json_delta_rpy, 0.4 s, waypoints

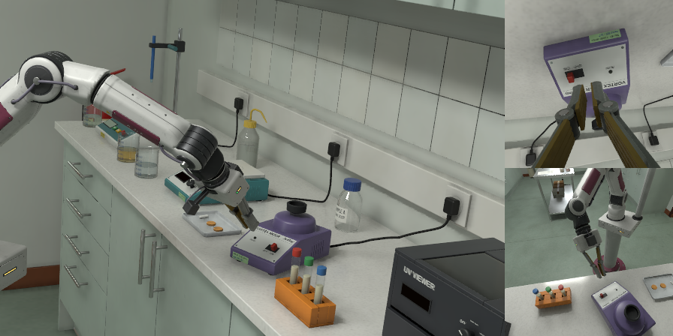R 686 259 124, 28 63 -72, -92 40 0, 9. Camera 1168 -1391 730, -27 92 -27, 95 31 10

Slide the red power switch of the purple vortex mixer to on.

{"arm": {"position": {"x": -23.0, "y": -30.0, "z": 38.1}, "rotation": {"roll": -0.4, "pitch": 0.3, "yaw": 0.5}, "grip": 0.62}}
